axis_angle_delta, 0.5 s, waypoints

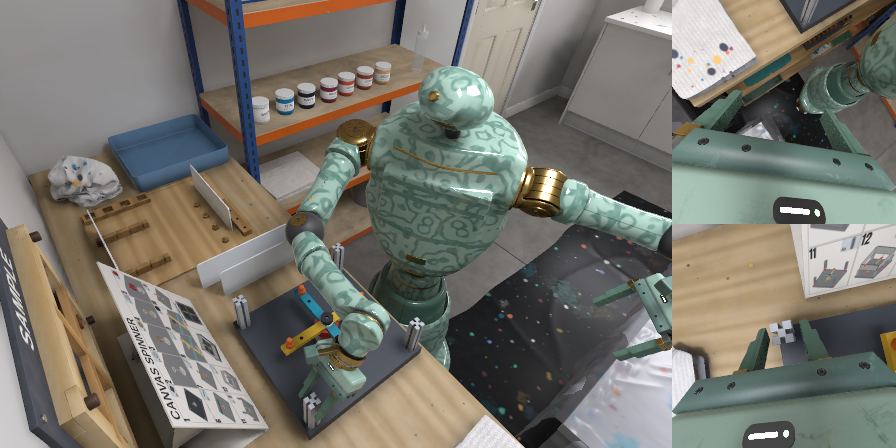R 675 -82 119, 50 -27 -82, -48 -88 0, 44. L 361 411 274, 15 -54 -83, -96 -27 1, 110. Base. Camera 986 63 934, -68 -26 -68, -40 92 4

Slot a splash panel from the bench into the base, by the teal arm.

right position: 0.0 -0.3 3.0; rotation: 0.20 0.97 0.12 0.3
left position: 0.0 0.0 0.0
base: 0.0 0.0 0.0
